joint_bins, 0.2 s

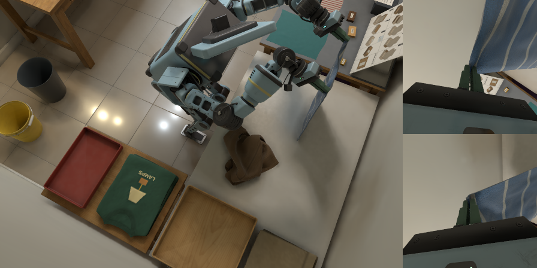R joints 151 23 -69 82 56 -90 -37, 653 -124 485, 89 0 -45, -45 0 -89, 4. L joints 152 25 -70 84 -122 89 -36, 649 133 488, 90 -1 -44, -44 0 -90, 4. Torso joints 296. Base. Camera 548 -854 1543, -20 31 -93, 89 46 -4

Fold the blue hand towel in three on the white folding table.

123 132 130 141 138 115 134 0 124 132 129 140 138 140 134 0 128 128 128 128
